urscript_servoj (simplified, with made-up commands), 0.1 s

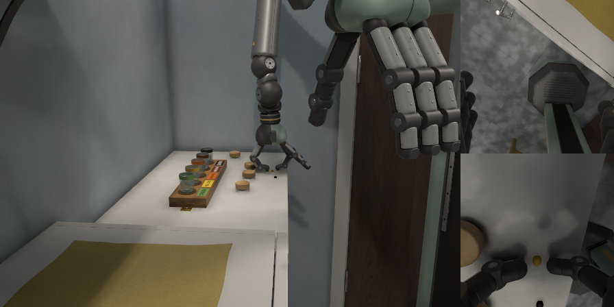R joints 33 91 -112 108 -14 -15 -65, 110 -509 4, -5 2 -100, -93 36 6, 18, tips 0 -19 129, 23 102 129, 0 16 130, -23 102 130. L joints 107 47 -114 124 -75 4 -105, 433 219 290, 0 0 -100, 0 -100 0, 126, tips 0 76 145, 23 -74 147, 0 -74 147, -23 -74 147. Torso joints 853. Base. Camera 711 522 360, -40 -88 -25, -91 41 -2
right: servoj([0.5730, 1.5952, -1.9507, 1.8817, -0.2526, -0.2641, -1.1381])
right: rq_move(220)
right: set_thumb([0.000, -0.019, 0.129])
right: set_index([0.023, 0.102, 0.129])
right: set_middle([0.000, 0.016, 0.130])
right: set_ring([-0.023, 0.102, 0.130])
left: servoj([1.8746, 0.8217, -1.9824, 2.1613, -1.3025, 0.0686, -1.8349])
left: rq_move(0)
left: set_thumb([0.000, 0.076, 0.145])
left: set_index([0.023, -0.074, 0.147])
left: set_middle([0.000, -0.074, 0.147])
left: set_ring([-0.023, -0.074, 0.147])
set_torso([0.853])
set_base([0.000, 0.000, 0.0000])

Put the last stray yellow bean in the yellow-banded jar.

right: servoj([0.5666, 1.5778, -1.9540, 1.8665, -0.2418, -0.2644, -1.1340])
right: set_index([0.023, 0.102, 0.130])
right: set_middle([0.000, 0.017, 0.130])
left: servoj([1.8749, 0.8217, -1.9823, 2.1628, -1.3027, 0.0683, -1.8336])
set_base([0.000, 0.000, 0.0003])
